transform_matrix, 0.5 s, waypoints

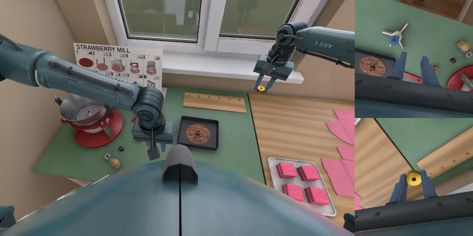R 579 -330 202, -1 -1 -100, 48 88 -1, 27. L 336 69 159, 0 1 -100, 9 100 1, 30. Base. Head 1 53. Camera 104 1 623, 61 1 -79, 1 -100 0
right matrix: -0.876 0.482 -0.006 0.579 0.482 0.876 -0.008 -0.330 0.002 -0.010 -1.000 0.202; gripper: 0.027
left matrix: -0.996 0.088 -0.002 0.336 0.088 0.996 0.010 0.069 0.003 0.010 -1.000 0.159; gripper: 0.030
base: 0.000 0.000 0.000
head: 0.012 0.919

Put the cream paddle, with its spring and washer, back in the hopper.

right matrix: -0.876 0.482 -0.007 0.579 0.482 0.876 -0.007 -0.330 0.002 -0.009 -1.000 0.203; gripper: 0.021
left matrix: -0.997 0.079 -0.002 0.329 0.079 0.997 0.002 0.013 0.002 0.002 -1.000 0.141
head: 0.012 0.917
